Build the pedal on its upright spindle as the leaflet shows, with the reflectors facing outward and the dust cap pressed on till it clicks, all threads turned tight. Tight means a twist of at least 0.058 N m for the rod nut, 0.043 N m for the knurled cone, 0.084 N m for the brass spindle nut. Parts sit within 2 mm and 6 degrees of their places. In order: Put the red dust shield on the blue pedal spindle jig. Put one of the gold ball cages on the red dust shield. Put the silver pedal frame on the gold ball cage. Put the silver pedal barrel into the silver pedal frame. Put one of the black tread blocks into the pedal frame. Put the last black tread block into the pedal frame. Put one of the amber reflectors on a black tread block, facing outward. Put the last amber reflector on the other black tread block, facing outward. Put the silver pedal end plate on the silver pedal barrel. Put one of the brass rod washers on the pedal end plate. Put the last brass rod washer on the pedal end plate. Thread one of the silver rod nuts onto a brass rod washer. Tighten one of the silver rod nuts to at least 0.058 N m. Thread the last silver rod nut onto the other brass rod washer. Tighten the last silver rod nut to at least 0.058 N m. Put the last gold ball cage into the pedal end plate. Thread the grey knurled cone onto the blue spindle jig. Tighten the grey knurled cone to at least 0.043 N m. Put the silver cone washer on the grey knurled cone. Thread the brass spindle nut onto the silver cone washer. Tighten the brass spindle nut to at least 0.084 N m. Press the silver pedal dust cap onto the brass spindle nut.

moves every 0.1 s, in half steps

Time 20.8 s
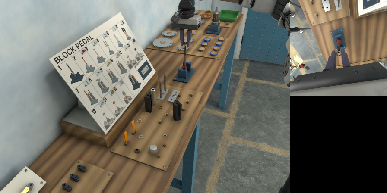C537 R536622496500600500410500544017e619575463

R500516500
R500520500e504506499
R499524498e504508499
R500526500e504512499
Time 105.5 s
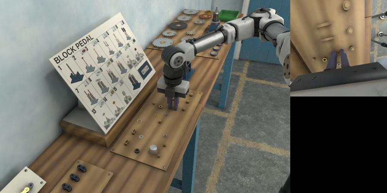C537 R517659434500600500590500457014e601589466

hold
R500504500500500500497
hold
hold
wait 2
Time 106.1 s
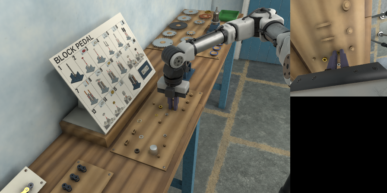C537 R517659434500600500590500457011e601589466

R500486500e498484501
R500466503
R504442517
R512428537
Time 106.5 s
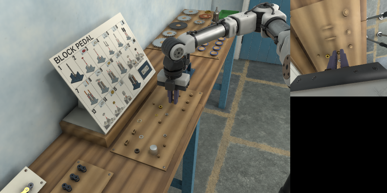C537 R518653436500600500590500457011e602584466

R518430560
R523438576e543466493
R525444585e542466492
R526450587e537472491
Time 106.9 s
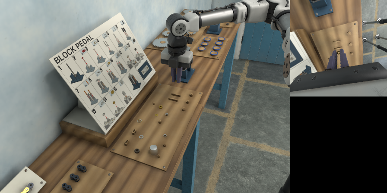C537 R523637454500600500590500457011e611577465

R527452588e534478491
R526454590e529482492
R527454591e518482493
R526454590e513480494
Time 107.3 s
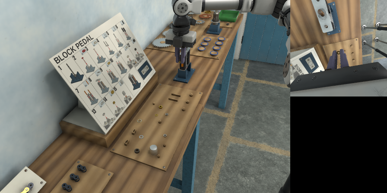C537 R528628471500600500590500457011e618572463

R525456585e509482495
R523462579e503486497
R519480562e502492499
R513496541
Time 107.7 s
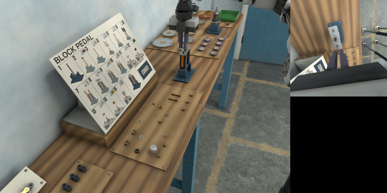C537 R533620489500600500590500457011e619569462

R505502519
R501502504
hold
hold
R500500500
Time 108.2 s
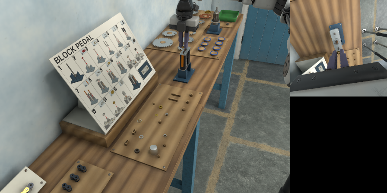C537 R534621490500600500590500457011e619570462

hold
hold
R501510502
R501522502
R498522501
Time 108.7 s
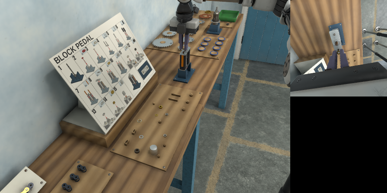C537 R534623490500600500590500457011e619571462

R498516501
R500514500
R500514500
R500514500
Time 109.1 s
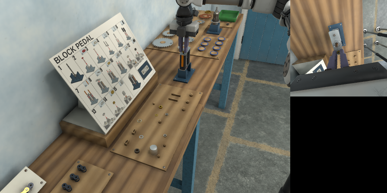C537 R533626491500600500590500457011e619573463

R500512500
R500508500
R500504500
R500502500
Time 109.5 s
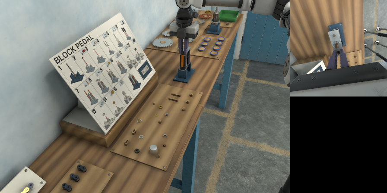C537 R533628491500600500590500457011e619574463

hold
hold
R500500500500500500510
hold
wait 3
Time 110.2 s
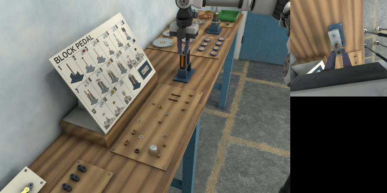C537 R533628491500600500590500457021e619574463

hold
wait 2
R500482500
R499466496e500476497
R487464474
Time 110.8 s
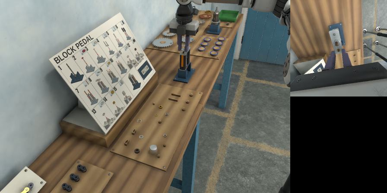C537 R533624490500600500590500457021e619572463

R473476447
R461502426
R456528417e475506507
R454540414e471510508
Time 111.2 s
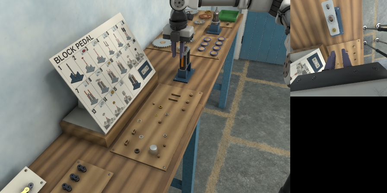C537 R525625473500600501590500457021e615571463

R455542413e463512509
R454540411e456518509
R454540411e451516509
R453540412e448518509
